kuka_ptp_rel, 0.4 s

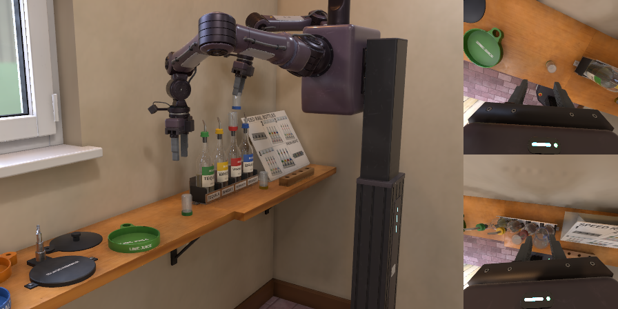R joints 125 35 -110 103 -72 23 148, 511 -105 381, 16 15 -98, 21 -97 -12, 35. L joints 122 70 -133 109 -74 6 -39, 424 368 212, 0 0 -100, 26 -97 0, 54. Torso joints 800. Base. Camera -502 1476 496, 54 -82 -19, -84 -55 0

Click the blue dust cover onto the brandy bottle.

R: PTP_REL {A1 2.82, A2 4.40, A3 -1.61, A4 7.59, A5 1.58, A6 0.05, A7 2.04}
R: GRIP(0.2)
L: PTP_REL {A1 -0.30, A2 -0.18, A3 -0.09, A4 -0.36, A5 0.33, A6 0.03, A7 -0.17}
SET_torso({t1 1.2})
